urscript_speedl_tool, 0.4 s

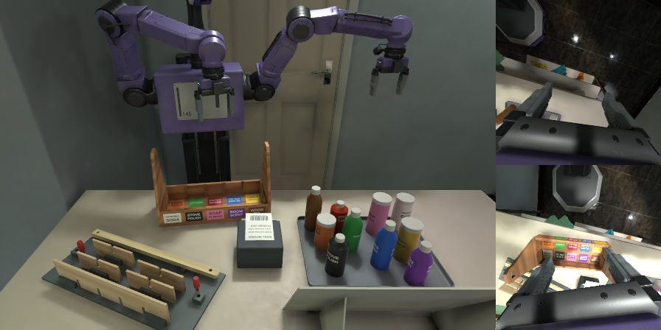R -108 346 959, 0 100 0, 92 0 40, 94. L 511 322 1127, 0 100 0, 99 0 12, 94. Base. Camera 640, 0 49 87, 100 1 0

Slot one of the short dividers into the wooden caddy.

speedl(in_tool([-0.001, 0.000, 0.001, 0.00, 0.00, 0.02]), a=5) # right
rq_move(0) # right
speedl(in_tool([-0.003, 0.000, 0.000, 0.00, 0.00, 0.00]), a=5) # left
rq_move(0) # left
set_base([-0.004, 0.000, -0.541])
